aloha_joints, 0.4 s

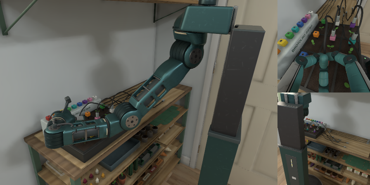R joints -54 43 52 -86 -101 -140, 485 221 983, 17 -84 -51, -88 11 -47, 3, tips 0 -6 152, 10 5 149, 11 -6 131. Torso joints 675. Base. Camera -101 779 1476, 41 -82 -41, -89 -46 3
[-0.947, 0.747, 0.901, -1.496, -1.757, -2.440, 0.02, 0.000, -0.006, 0.152, 0.010, 0.005, 0.149, 0.011, -0.006, 0.131, 0.675, 0.000, 0.000, 0.000]

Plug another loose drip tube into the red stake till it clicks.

[-0.944, 0.739, 0.925, -1.497, -1.757, -2.457, 0.02, 0.000, 0.004, 0.145, -0.002, -0.001, 0.139, 0.010, -0.007, 0.132, 0.675, 0.000, 0.000, 0.000]
